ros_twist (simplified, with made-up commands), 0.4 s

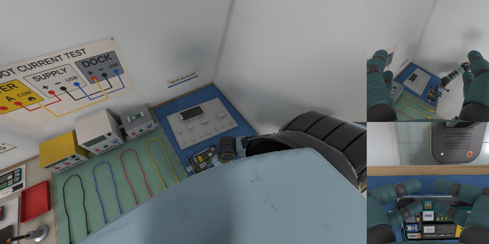R 160 -257 22, -12 2 -99, 0 100 2, 14, tips 19 -15 109, 19 15 109, -19 15 109, -19 -15 109. L 427 312 674, 25 -96 -7, -88 -26 40, 112, tips 19 66 131, 19 -66 131, -19 -66 131, -19 66 131. Base. Head -28 60. Camera 111 -31 742, 44 -24 -87, -48 -88 0

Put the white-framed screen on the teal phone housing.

right_twist: {linear: {x: -0.025, y: 0.001, z: -0.003}, angular: {x: -0.03, y: -0.13, z: 0.00}}
right_gripper: {position: 0.014}
right_thumb: {thumb_x: 0.000, thumb_y: 0.000, thumb_z: 0.000}
right_index: {index_x: 0.000, index_y: 0.000, index_z: 0.000}
right_middle: {middle_x: 0.000, middle_y: 0.000, middle_z: 0.000}
right_ring: {ring_x: 0.000, ring_y: 0.000, ring_z: 0.000}
left_twist: {linear: {x: 0.000, y: 0.000, z: 0.000}, angular: {x: 0.00, y: 0.00, z: 0.00}}
left_gripper: {position: 0.112}
left_thumb: {thumb_x: 0.000, thumb_y: 0.000, thumb_z: 0.000}
left_index: {index_x: 0.000, index_y: 0.000, index_z: 0.000}
left_middle: {middle_x: 0.000, middle_y: 0.000, middle_z: 0.000}
left_ring: {ring_x: 0.000, ring_y: 0.000, ring_z: 0.000}
cmd_vel: {linear: {x: 0.000, y: 0.000}, angular: {z: 0.000}}
head: {pan: 0.00, tilt: 0.00}
